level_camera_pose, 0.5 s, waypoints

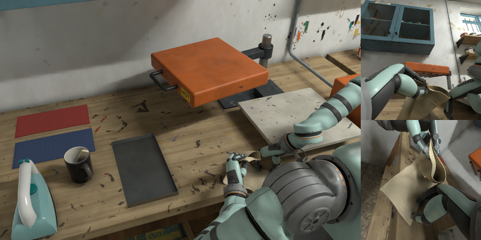R 276 819 788, 0 100 -1, -94 0 35, 23, tips 12 22 104, 18 58 105, 4 58 105. L 188 733 748, 49 27 83, 50 69 -52, 0, tips 13 -32 105, 18 -44 106, 3 -44 106. Camera 832, -1 61 79, 100 1 0
R569705447500600499406500535023t500500500i500500500m500500500 L547683437549527583550569448000t500500500i500500500m500500500

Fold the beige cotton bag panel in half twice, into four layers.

R569705447500600499406500535011t502509498i500495499m500497499 L550686435547527584542577452000t501488496i499508497m500504498
